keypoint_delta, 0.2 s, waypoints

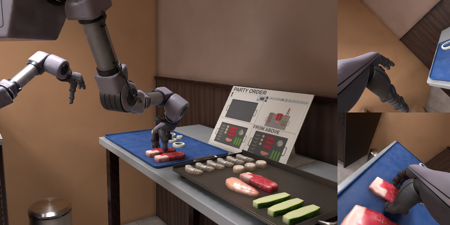R -32 388 1314, 0 100 0, -50 0 86, 45, tips 15 16 124, 23 77 125, 5 77 125, -11 40 66, -27 38 59. L -407 173 1456, -7 88 47, -18 45 -87, 96, tips 15 12 123, 26 -105 124, 5 -106 125, -16 -106 122, -40 -102 103. Base. Camera 1261, 0 17 98, 100 0 0

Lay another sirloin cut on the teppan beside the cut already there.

R500502499491500515508500485t501512498i500494499m500494499r500500497l500500497 L499499500501501499502502500 B500500500
